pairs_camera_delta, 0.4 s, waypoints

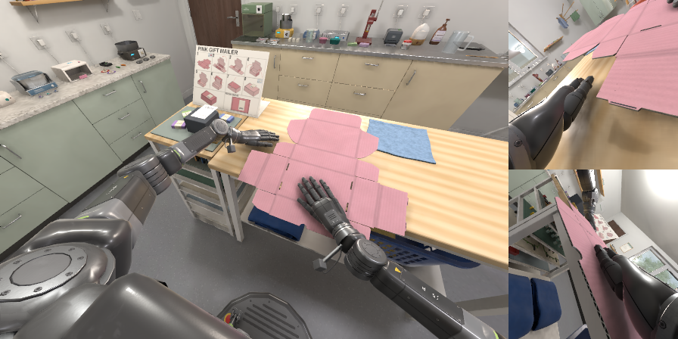R 218 131 623, 11 0 99, -51 -86 6, 28, tips 54 106 72, 27 144 96, 4 153 102, -18 145 98, -40 123 85. L 22 -80 807, 34 55 76, -88 48 5, 29, tips 56 -104 74, 27 -143 96, 4 -153 102, -18 -145 97, -40 -123 85. Base. Head 24 44. Camera 1354, -3 -68 -74

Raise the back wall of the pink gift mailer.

R: position x=+5 y=-4 z=+6 rotation rx=+6.5 ry=+3.5 rz=-2.1 grip=+2 thumb thumb_x=+3 thumb_y=-4 thumb_z=+4 index index_x=+0 index_y=-2 index_z=+2 middle middle_x=+0 middle_y=+0 middle_z=+0 little little_x=+0 little_y=+0 little_z=+0 | L: position x=+45 y=+8 z=-9 rotation rx=+0.1 ry=+4.4 rz=+4.7 grip=-1 thumb thumb_x=+0 thumb_y=+0 thumb_z=+0 middle middle_x=+0 middle_y=+0 middle_z=+0 ring ring_x=-1 ring_y=+0 ring_z=+0 | base forward=-1 left=+1 turn_left=+0.0
